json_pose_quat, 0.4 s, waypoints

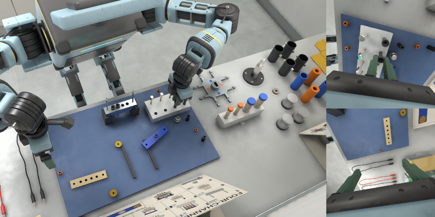R 513 -320 244, 0 1 -100, 99 -10 0, 110. L 468 187 94, 1 0 -100, 100 -8 1, 16. Base. Camera 943 -278 1066, -41 34 -85, 50 86 11
{"right": {"position": [0.513, -0.320, 0.244], "rotation": [0.003, -0.742, -0.670, -0.003], "gripper": 0.110}, "left": {"position": [0.468, 0.187, 0.094], "rotation": [0.003, 0.736, 0.677, 0.002], "gripper": 0.016}, "base": [0.000, 0.000, 0.000]}

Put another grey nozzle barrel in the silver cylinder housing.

{"left": {"position": [0.468, 0.186, 0.123], "gripper": 0.013}}
